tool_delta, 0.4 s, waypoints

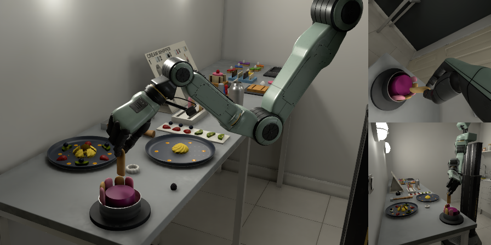R -156 488 1039, -37 90 21, -61 -7 -79, 0, tips 20 43 149, 22 67 150, 8 53 78, -13 50 69. Base. Camera 672, 1 36 93, 100 -3 0

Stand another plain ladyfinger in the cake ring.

R526572495492502486500t501506498i501493498m500500500r500500501 B500500500
